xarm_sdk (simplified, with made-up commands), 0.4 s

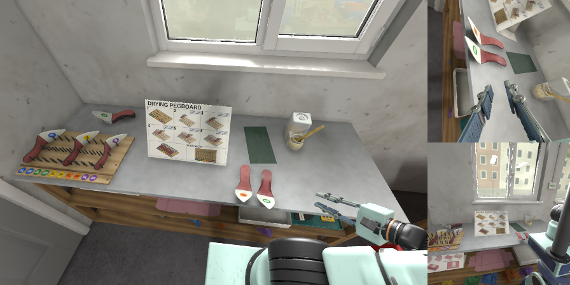R 301 -233 132, 63 52 -58, 68 -1 73, 28. Base. Head 6 49. Camera -3 143 763, 66 7 -75, 10 -99 0
arm.set_servo_cartesian([300.8, -232.8, 131.5, 128.3, -21.3, 113.7])
arm.set_gripper_position(171)
base.move(0.0, 0.0, 0.0)
head.move(5.8, 48.8)

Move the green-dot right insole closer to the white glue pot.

arm.set_servo_cartesian([257.7, -226.2, 122.9, 121.0, -26.4, 119.2])
arm.set_gripper_position(168)
base.move(0.0, -0.1, 0.0)
head.move(5.6, 48.7)
